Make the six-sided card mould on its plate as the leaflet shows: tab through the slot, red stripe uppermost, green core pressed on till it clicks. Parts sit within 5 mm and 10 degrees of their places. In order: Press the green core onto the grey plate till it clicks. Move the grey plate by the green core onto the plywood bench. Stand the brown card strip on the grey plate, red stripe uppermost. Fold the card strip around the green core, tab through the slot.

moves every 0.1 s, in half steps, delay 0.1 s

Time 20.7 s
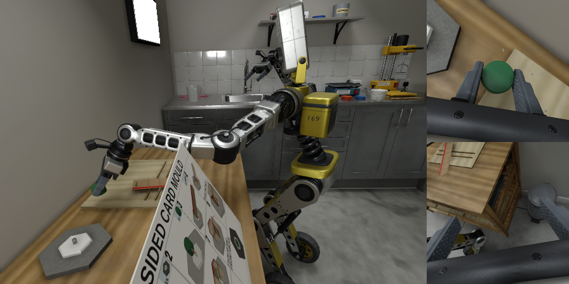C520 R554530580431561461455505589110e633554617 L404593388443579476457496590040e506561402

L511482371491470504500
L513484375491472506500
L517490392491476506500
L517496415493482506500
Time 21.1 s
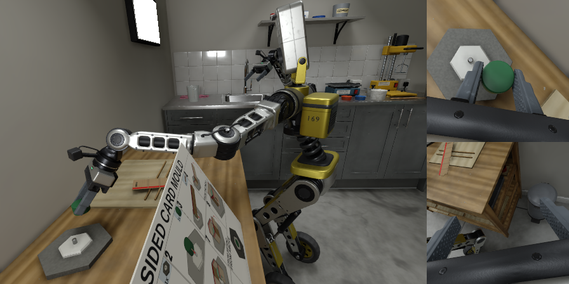C520 R554530580431561461455505589110e632554617 L407590364446575461441499581040e506557401

L511498451496490503500
L503498483498496500500
L500498500
hold
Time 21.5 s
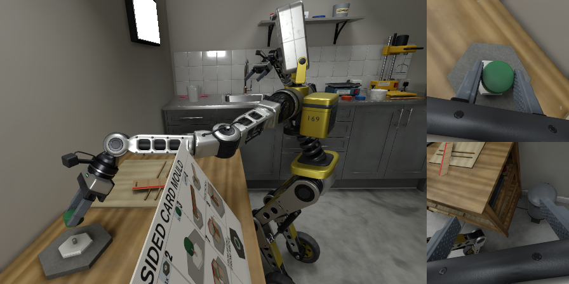C520 R554530580431561461455505589110e632554617 L408590360447574459438500579040e506556401

hold
L493524495500504500500
L486546491500508500500
L484556489500508500500
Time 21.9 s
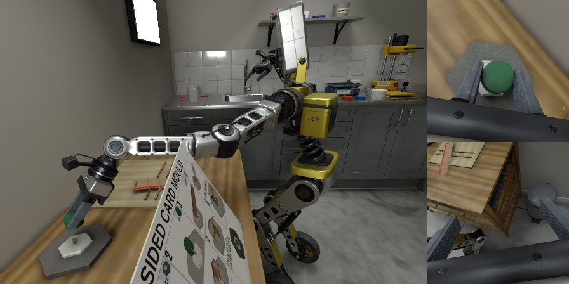C520 R554530580431561461455505589110e632554617 L407595359446574460440500580040e505558403

L488550492500508500500
L493540497
L498532498
L500528500
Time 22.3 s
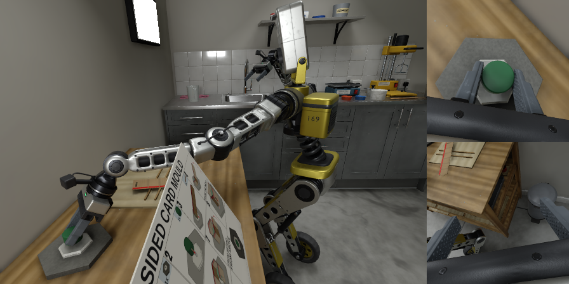C520 R554530580431561461455505589110e632554617 L405603358445574462443500582040e501561407

L498528500
L500524502
L500532502
L500534502
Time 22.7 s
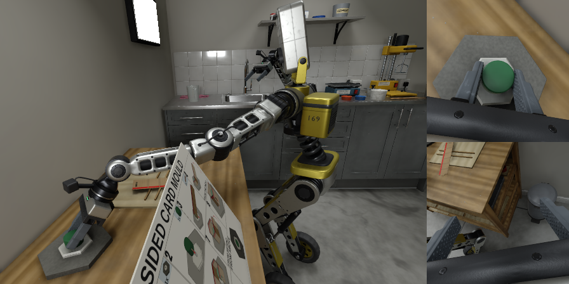C520 R555530580430560461455505589110e632554617 L405605357444573461443500582040e501562408

L500532502
L498520502
L498512502
L498502502
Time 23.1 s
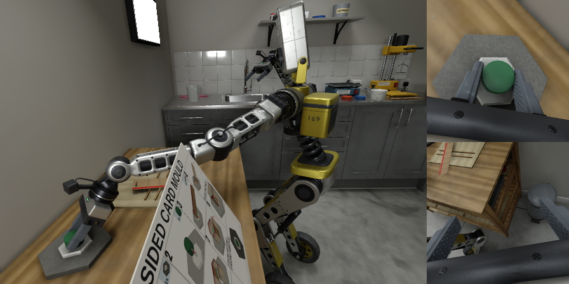C520 R554530580430560461455505589110e632554617 L405606357445574462443500582040e501562408

L500494502
L500492502
hold
hold
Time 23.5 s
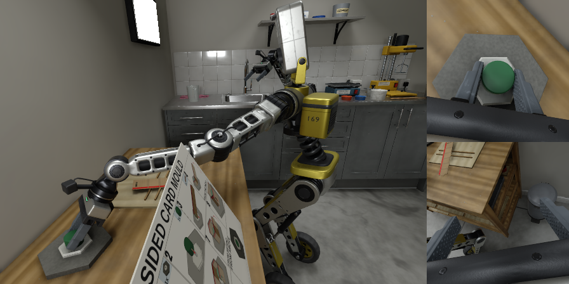C520 R554530580431561461455505589110e632554617 L405605358445575462443500582040e501562407

hold
L497468517500504502500
L497446535500510502500e525490471
L499452555498516500500e529504472
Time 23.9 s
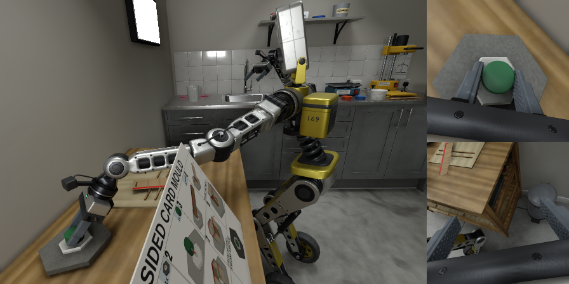C520 R554530580431561461455505589110e632554617 L404601361444575464446499584040e504561404

L501470565498518500500e526514476
L501484573500520500500e529514480
L507486584500526502500
L517490594500530502500
